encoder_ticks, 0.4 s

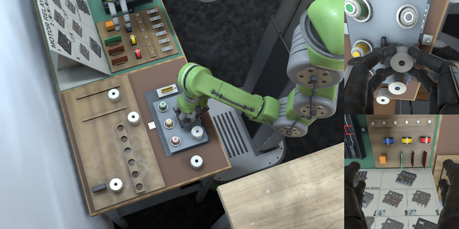R joints 22 -33 88 61 113 156 2, 415 -330 208, 0 0 -100, 0 100 0, 126, tips 18 -74 147, 18 74 147, -18 74 147, -18 -74 147. L joints -34 -18 9 123 118 150 159, 287 55 72, 0 0 -100, -99 -11 0, 16, tips 19 16 146, 18 -16 146, -18 -16 146, -18 17 146. Torso joints 780. Base. Camera 513 488 1261, -13 -35 -93, -94 33 1
2293,1676,3050,2738,3335,3820,2067,126,18,-74,147,18,74,147,-18,74,147,-18,-74,147,1656,1838,2155,3442,3395,3752,3860,16,19,16,146,18,-16,146,-18,-16,146,-18,17,146,780,0,0,2048

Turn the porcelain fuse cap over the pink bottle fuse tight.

2293,1676,3049,2738,3335,3820,2067,126,18,-74,147,18,74,147,-18,74,147,-18,-74,147,1655,1820,2184,3428,3408,3735,3637,1,19,7,142,18,-2,140,-18,-2,140,-18,2,140,780,0,0,2048
